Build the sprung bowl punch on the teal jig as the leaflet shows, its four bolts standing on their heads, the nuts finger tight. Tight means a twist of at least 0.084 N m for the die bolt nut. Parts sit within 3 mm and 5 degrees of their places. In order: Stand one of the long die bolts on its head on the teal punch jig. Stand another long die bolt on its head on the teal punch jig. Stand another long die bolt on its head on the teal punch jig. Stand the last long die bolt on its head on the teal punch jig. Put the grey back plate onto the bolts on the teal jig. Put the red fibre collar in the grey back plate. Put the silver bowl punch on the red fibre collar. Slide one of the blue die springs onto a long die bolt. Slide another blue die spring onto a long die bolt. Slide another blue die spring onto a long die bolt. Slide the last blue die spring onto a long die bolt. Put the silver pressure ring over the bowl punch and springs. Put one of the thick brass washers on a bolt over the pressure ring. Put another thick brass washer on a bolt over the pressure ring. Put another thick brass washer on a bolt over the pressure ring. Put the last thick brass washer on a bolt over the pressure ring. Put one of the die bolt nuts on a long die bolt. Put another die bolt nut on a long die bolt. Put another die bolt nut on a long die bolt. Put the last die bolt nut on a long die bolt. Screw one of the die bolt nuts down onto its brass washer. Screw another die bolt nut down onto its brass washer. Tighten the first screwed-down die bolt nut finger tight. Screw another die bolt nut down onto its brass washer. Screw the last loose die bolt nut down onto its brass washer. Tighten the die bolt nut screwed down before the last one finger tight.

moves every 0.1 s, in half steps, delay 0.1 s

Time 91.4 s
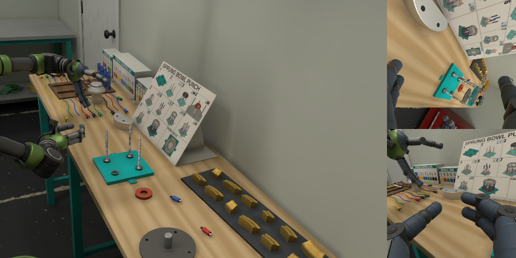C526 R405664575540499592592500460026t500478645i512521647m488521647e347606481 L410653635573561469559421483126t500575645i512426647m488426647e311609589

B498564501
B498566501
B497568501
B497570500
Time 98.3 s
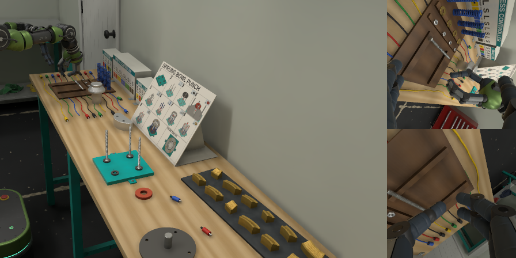C526 R357669727464589528407467486014t500484646i512515647m488515647e313605636 L337653754574561470559421483126t500575645i512426647m488426647e241609703

R513514526486456442500
R511516527486458444500
R510516523487462445500
R507516519488468453500
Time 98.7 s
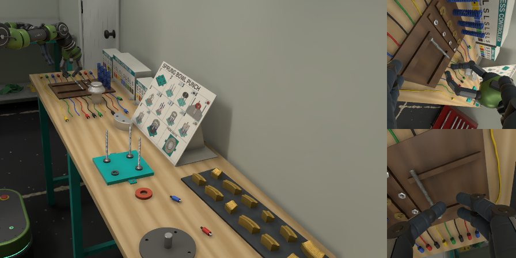C526 R360672731491599514407497462014t500484646i512515647m488515647e311604640 L337653754574561470559421483126t500575645i512426647m488426647e241609703

R507520515490474463500
R506524509494484475500
R503524506495490485500
R502516500
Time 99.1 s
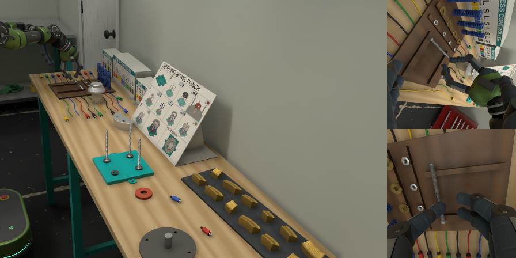C526 R362676734510599507415512449014t500484646i512515647m488515647e310604642 L337653754574561470559421483126t500575645i512426647m488426647e241609704

hold
hold
hold
hold
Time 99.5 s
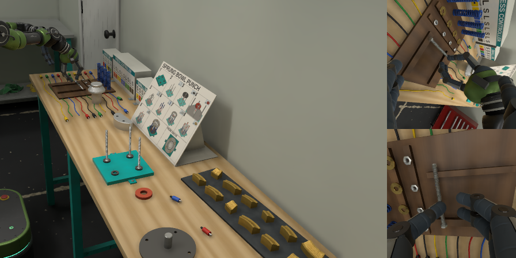C526 R362677734512599507416514448014t500484646i512515647m488515647e310603643 L337653754574561470559421483126t500575645i512426647m488426647e241609704

R515504506
R531510513
R535528516502498500500
R531542515
R517546507
